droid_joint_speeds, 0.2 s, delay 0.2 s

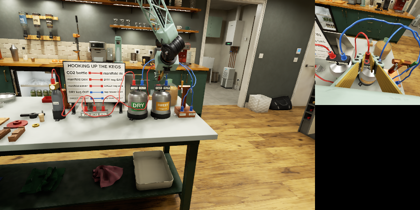R joints -21 55 88 81 51 -134, 844 583 283, -1 81 -58, 100 2 0, 17. Torso joints 225. Camera 613 -580 497, 18 93 -33, 98 -18 5

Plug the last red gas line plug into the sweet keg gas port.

[0.00, 0.00, 0.00, 0.00, 0.00, 0.00, 1.00, 0.000]
